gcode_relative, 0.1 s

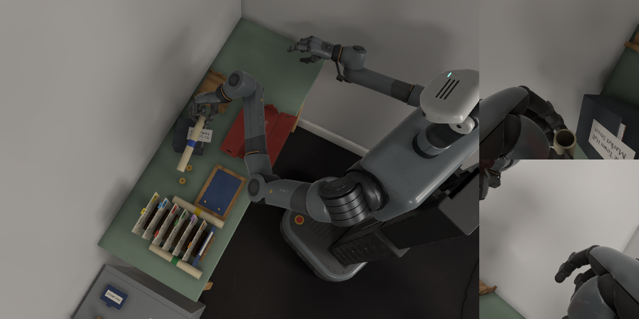R 601 -173 939, 64 41 -65, 54 36 76, 44, tips 17 5 121, 27 88 122, 6 44 75, -13 41 66. L 617 281 973, -26 56 -78, -91 -41 1, 21, tips 17 -29 123, 25 -67 125, 6 -65 124, -14 -43 57. Base. Camera 100 537 2267, 23 -19 -95, -66 -76 -1

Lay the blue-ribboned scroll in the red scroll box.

T1 G91 G1 X0.0 Y0.0 Z0.0 A0.0 B0.0 C0.0 S44.6
T2 G91 G1 X-8.2 Y-20.8 Z-0.4 A0.4 B-0.5 C-0.1 S5.9
T2 M100 (thumb) 0.5 -2.1 -0.8
T2 M100 (middle) 0.0 0.9 -0.6
